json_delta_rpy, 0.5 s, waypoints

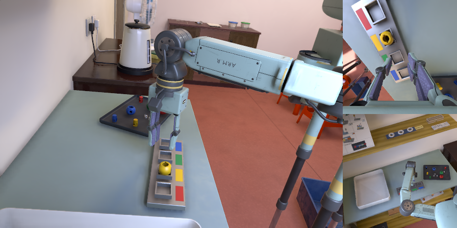R 644 252 77, 0 0 -100, 96 -27 0, 40. Camera 579 837 440, 8 -90 -44, -98 -14 11

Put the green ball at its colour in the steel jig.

{"arm": {"position": {"x": 26.8, "y": -90.6, "z": -0.4}, "rotation": {"roll": -0.3, "pitch": 0.0, "yaw": -34.9}}}
